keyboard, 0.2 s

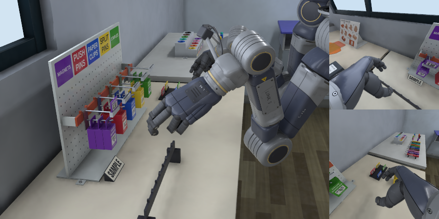R 98 441 1326, -60 80 2, 3 0 100, 59, tips 15 10 124, 24 84 125, 7 84 125, -10 40 66, -22 39 59. L -5 356 739, -36 82 44, 78 0 63, 59, tips 15 -10 124, 24 -84 125, 6 -84 126, -10 -40 66, -22 -39 59. Base. Camera 1388, -1 40 92, 100 3 0

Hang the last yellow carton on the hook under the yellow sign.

R> d30 r3 w37 q1 x1 L> x1
